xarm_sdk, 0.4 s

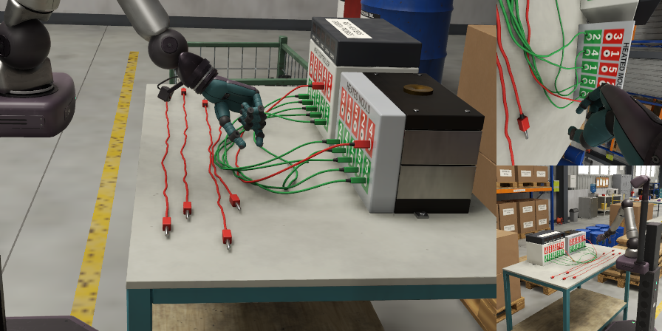R 528 -283 119, 32 -65 -69, 86 51 -8, 15, tips 15 26 124, 15 68 125, 7 43 74, -10 40 66, -22 39 59. Base. Camera 357 -1601 574, 12 93 -36, 99 -11 5
arm.set_servo_cartesian([528.3, -282.8, 118.9, -173.2, 46.3, 125.7])
arm.set_gripper_position(131)
arm.move_thumb(15.5, 25.6, 123.9)
arm.move_index(15.4, 67.6, 125.1)
arm.move_middle(6.6, 43.2, 74.0)
arm.move_ring(-9.9, 40.1, 66.2)
arm.move_little(-21.8, 38.6, 59.3)
base.move(0.0, 0.0, 0.0)

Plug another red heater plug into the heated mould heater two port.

arm.set_servo_cartesian([501.5, -307.0, 65.1, -179.1, 43.6, 102.4])
arm.set_gripper_position(130)
arm.move_thumb(15.9, 25.4, 123.9)
arm.move_index(14.9, 68.0, 124.6)
arm.move_middle(6.5, 43.1, 73.5)
arm.move_ring(-9.9, 40.1, 66.4)
arm.move_little(-21.6, 38.6, 59.3)
